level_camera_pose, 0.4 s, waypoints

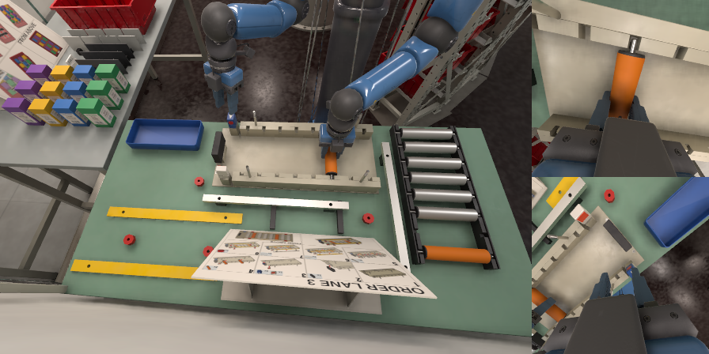R -150 544 499, -12 98 -17, -81 0 58, 40. L 167 687 411, 0 100 -1, -100 0 7, 35. Base. Camera 730, -6 90 43, 100 6 0
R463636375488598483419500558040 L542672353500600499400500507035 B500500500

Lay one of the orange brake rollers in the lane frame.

L542673353500600500400500508047
